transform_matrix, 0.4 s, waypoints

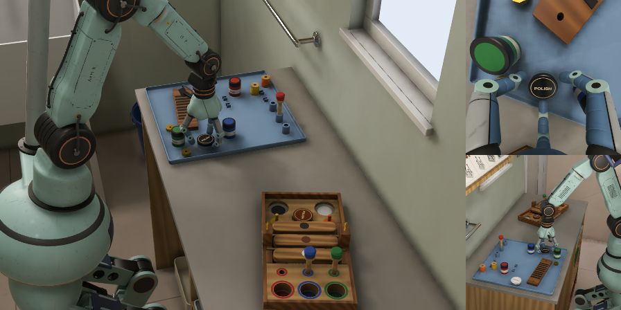R 342 108 28, 1 0 -100, 100 -4 0, 60, tips 0 -38 146, 33 19 146, -33 19 146. Base. Camera -55 -1416 1189, 24 75 -61, 95 -30 0
matrix: 0.042 0.999 0.005 0.342 0.999 -0.042 0.004 0.108 0.004 0.005 -1.000 0.028; gripper: 0.060; thumb: 0.000 -0.038 0.146; index: 0.033 0.019 0.146; middle: -0.033 0.019 0.146
base: 0.000 0.000 0.000

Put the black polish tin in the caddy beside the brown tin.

matrix: 0.042 0.999 0.005 0.341 0.999 -0.042 0.003 0.107 0.004 0.005 -1.000 0.028; gripper: 0.054; thumb: 0.000 -0.036 0.146; index: 0.029 0.017 0.146; middle: -0.029 0.017 0.146
